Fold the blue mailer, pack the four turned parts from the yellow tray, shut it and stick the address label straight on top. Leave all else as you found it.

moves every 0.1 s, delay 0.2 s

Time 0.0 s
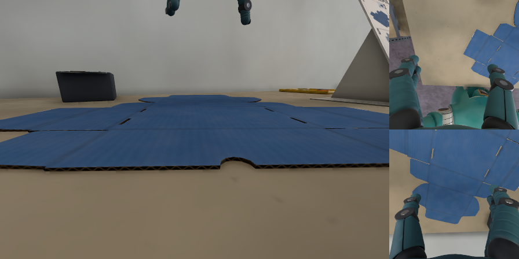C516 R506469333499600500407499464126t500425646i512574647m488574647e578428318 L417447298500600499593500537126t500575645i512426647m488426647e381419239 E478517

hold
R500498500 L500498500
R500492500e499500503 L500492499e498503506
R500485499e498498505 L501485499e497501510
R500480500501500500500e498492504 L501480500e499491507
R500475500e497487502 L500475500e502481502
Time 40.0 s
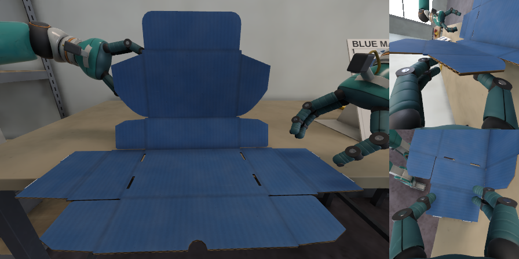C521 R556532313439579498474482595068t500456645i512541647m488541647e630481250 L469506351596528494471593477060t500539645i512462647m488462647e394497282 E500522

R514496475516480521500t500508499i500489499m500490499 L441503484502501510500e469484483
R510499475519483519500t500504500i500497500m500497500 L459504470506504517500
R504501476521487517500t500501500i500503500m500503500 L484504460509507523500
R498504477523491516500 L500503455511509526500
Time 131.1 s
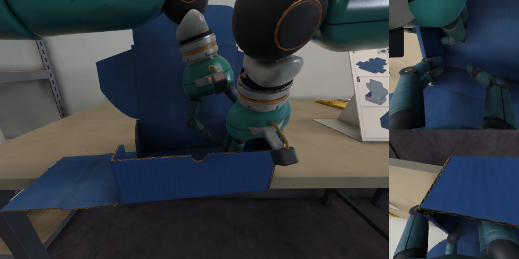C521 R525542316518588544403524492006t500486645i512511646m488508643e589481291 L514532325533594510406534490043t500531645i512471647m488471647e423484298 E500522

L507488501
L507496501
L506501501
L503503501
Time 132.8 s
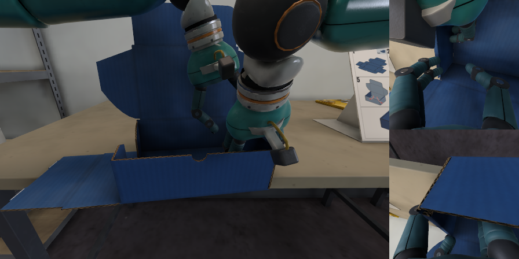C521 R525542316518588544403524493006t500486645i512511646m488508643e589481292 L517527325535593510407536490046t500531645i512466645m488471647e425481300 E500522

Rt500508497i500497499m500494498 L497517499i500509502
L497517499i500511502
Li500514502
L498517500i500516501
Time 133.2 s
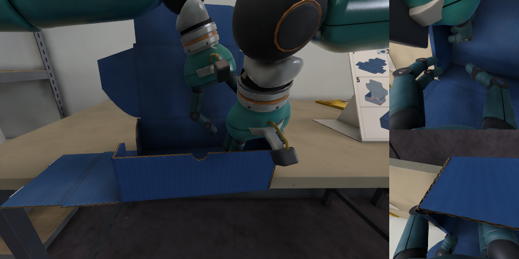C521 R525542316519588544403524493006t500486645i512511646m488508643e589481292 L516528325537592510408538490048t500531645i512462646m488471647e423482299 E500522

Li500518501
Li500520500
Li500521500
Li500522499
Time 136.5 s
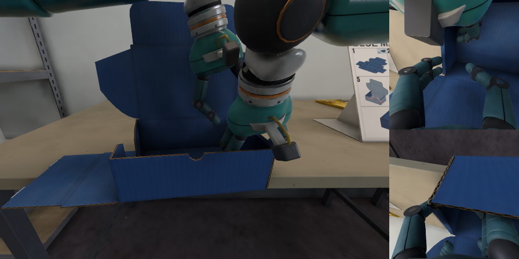C521 R525540316518588544403524493029t500477645i512525648m488521646e589480292 L517523325533594510406534490044t500531645i512470646m488470647e426478300 E500522

R500501501499500500500i500527498m500515500 L467477491499500497500i500493500
R498500502498500501500i500524499 L447484483498501496500e443495483
R496501504497500502500i500518499 L434492479496502494500e428499471
R496502505496500503500i500512499 L430496480495503490500
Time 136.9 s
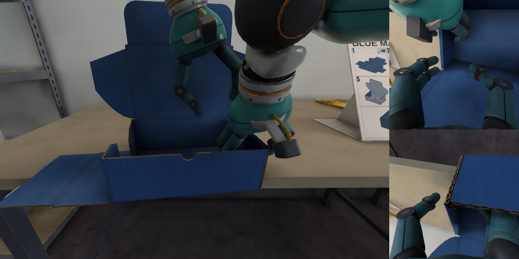C522 R525540316518589543403523492058t500463645i512540646m488536647e590480291 L507515322536593509407536490059t500538645i512462646m488463647e418476299 E500522

R496503507495500504500i500505499 L429500482495503486500
R495503509494500506500i500501500 L428504485495503481500
R494502510494500506500i500496501 L429507487494504477500e437499427
R494501510494500506500i500490501 L431509490494504475500e452497431
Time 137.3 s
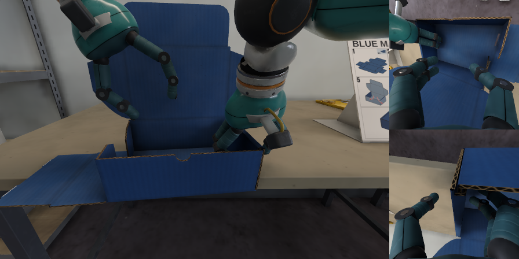C522 R524540318513592537402517491066t500462645i512552646m488538646e591480291 L477514315551586503415551491060t500539645i512462646m488462647e386477282 E500522

R494501509493500506500i500488501 L436511491496503475500
R495501509493501506500i500490500 L441516488499501478500
R495500509495501506500 L445519485501499480500
R496504506497500504500 L451525480503497484500
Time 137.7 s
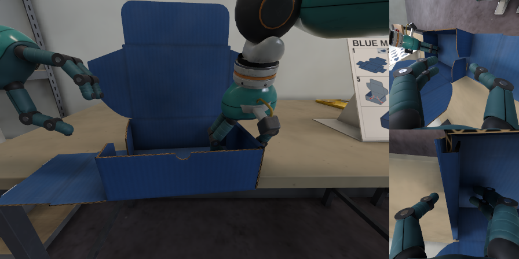C522 R521540322504596528401507490061t500461645i512542647m488538646e592480290 L448517311578562495438578489060t500539645i512462646m488462647e364477253 E500522

R498507502 L457529477505494487500
R499508500 L461532476507492489500
R500508499 L463538475507489490500
R501509499 L466546474507485491500e505543445
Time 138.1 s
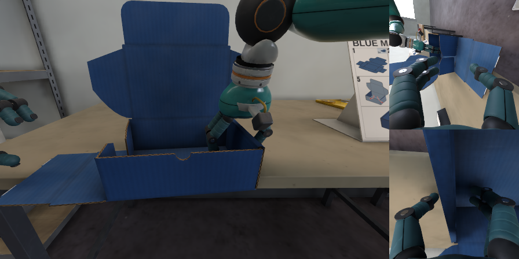C522 R519542324499597524400501490060t500461645i512539646m488538646e592481290 L427527303590542505458590491060t500539645i512462646m488462647e357479233 E500522

R501511499 L482556478505478494500e517562436
R502512499i500501502 L498563484502473498500e527562437
Ri500502503 L506554490500475500500
Ri500503503 L506538494500482500500
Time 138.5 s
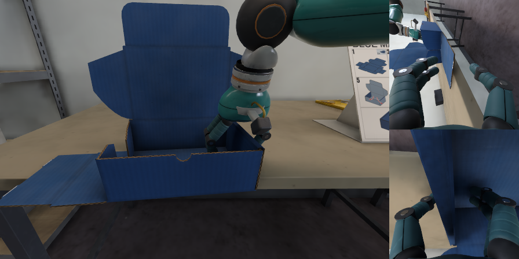C521 R519543325497597525400500490058t500461645i512536644m488538646e593482290 L416548294589531534471595489060t500539645i512462646m488462647e360496210 E500522

Ri500503503 L504521497500490500500
Ri500504504
L501501501
Ri500505504
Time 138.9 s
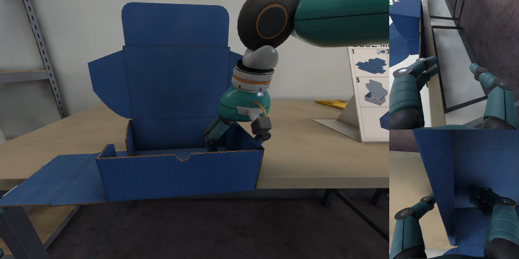C521 R519543325496597524400499490059t500461645i512536645m488538646e593482289 L417562292579530554475595483060t500539645i512462646m488462647e369510195 E500522

hold
Ri500506504
hold
L500500502
Ri500507503
Ri500508503
hold
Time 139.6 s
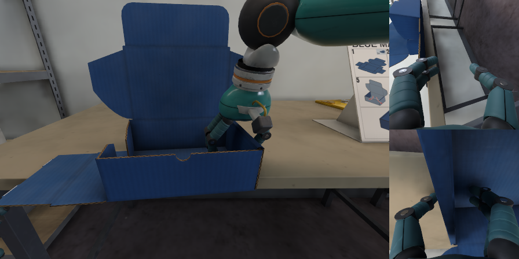C521 R519543325496597524401498490058t500461645i512536646m488538646e593482289 L417562292579531553474595483060t500539645i512462646m488462647e368510195 E500522

Ri500509503
L505499505
Ri500510503 L515497512500501500500
L518490513500503501500
L512479509499504501500e488484513
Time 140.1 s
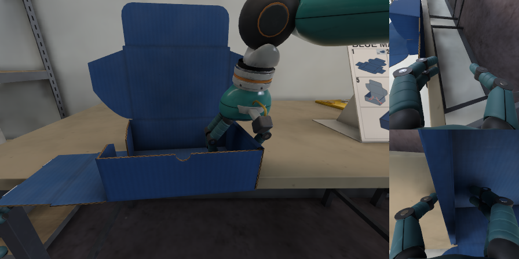C521 R519543325496597524401498490058t500461645i512536647m488538646e593482289 L419562294579531553474595483060t500539645i512462646m488462647e368511196 E500522

Ri500511502 L506471505499505502500e484475511
L503469504498506502500e484473511
L504469504498507503500e485472514
L506468506498509503500e486471518
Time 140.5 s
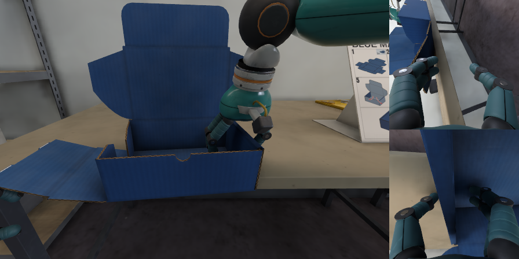C521 R519543325496597524401498490059t500461645i512537646m488538646e593482289 L424552297582533547471594484059t500539645i512462646m488462647e364505201 E500522

Ri500511502 L509470508498510503500
L511472510498510504500
L514474512499510504500i500499501
Ri500511503 L517477514499511504500
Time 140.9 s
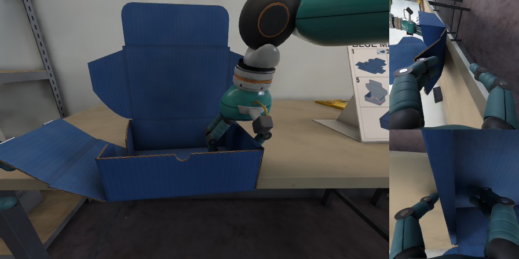C521 R519543325496597524401498490059t500461645i512537646m488538646e593482289 L427539299585538535464592486059t500539645i512463646m488462647e359493209 E500522

L520481516498512503500
Ri500512503 L522484517498511503500i500499500e501491538
L518489513499508503500i500498500
L509495507500504502500
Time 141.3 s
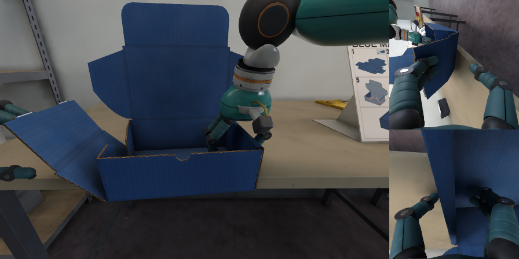C521 R519543325496597524401499490059t500461645i512537646m488538646e593482289 L436529304588543520458590491059t500539645i512463647m488462647e357487223 E500522

Li500498500
hold
hold
Ri500513502 Li500498499
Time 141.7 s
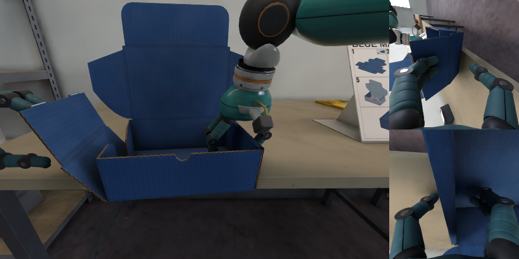C521 R519543325496597524401498490059t500461645i512537646m488538646e593482289 L439527306588546514455589493059t500539645i512463647m488462647e358486231 E500522

L501500501
L506500503500501500500
L511500505500502501500i500497500
L514500506499502501500
Ri500513502 L513500506499502501500
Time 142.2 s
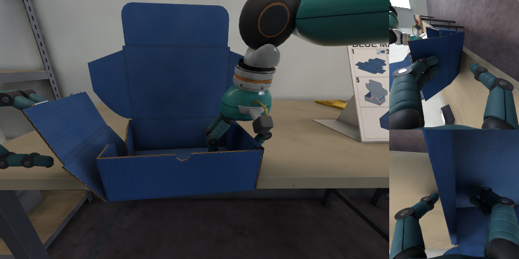C521 R519543325496597524401499490059t500461645i512538646m488538646e593482289 L441527306588546514455589494060t500539645i512462646m488462647e358486232 E500522

L508500504500501501500
Li500499501
Ri500513503 L500501501
hold
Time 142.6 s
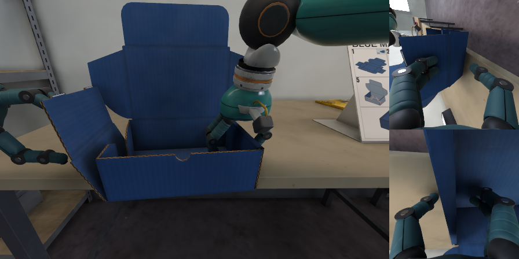C521 R519543325496597524401499490059t500461645i512538646m488538646e593482289 L445527308588547511453588494060t500539645i512461646m488462647e359488236 E500522

Ri500514503
hold
Li500500501
Ri500514502 L500502502
hold
Li500500499
Li500500499
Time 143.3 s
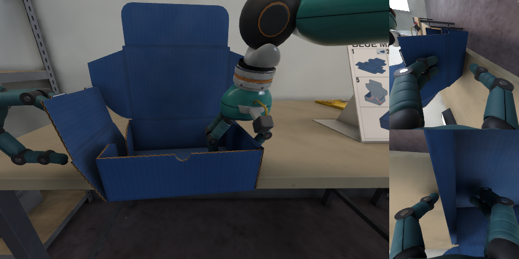C521 R519543325496597524401498490059t500461645i512538647m488538646e593482289 L445527308588547512453588494060t500539645i512461647m488462647e359488236 E500522

Ri500515502
hold
L509501502500501500500
L523502505500502500500
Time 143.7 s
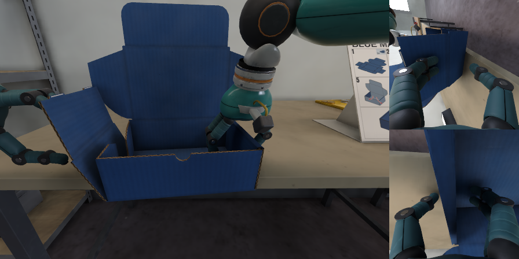C521 R519543325496597524401498490059t500461645i512538647m488538646e593482289 L445527308588547512453588494059t500539645i512462646m488462647e359488236 E500522

L534502508499503501500e509508525
L537501508499502503500
L532500506499501507500
R500513499i500515501 L523498504499500513500
